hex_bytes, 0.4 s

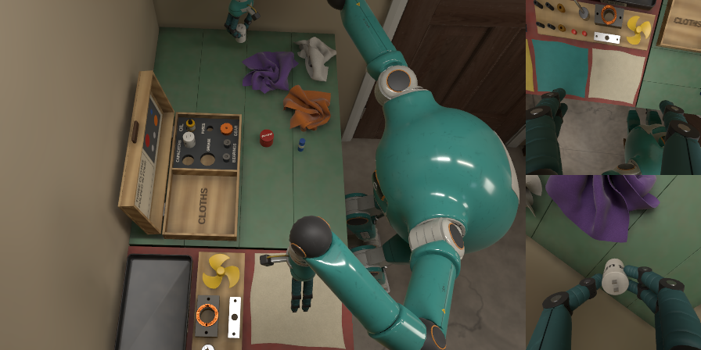R -22 1255 1149, 0 100 1, -72 1 -69, 26, tips 0 -21 145, 12 22 146, -12 22 146. L 114 1031 271, 0 100 0, -7 0 100, 126, tips 0 75 145, 12 -74 147, -12 -74 147. Base. Camera 2126, 4 90 44, 100 -4 0

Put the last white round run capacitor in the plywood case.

9DEA8B6D17EF8137A2E9C800800800800800800800800800800800800800800800000800800800800800800800800800800800800
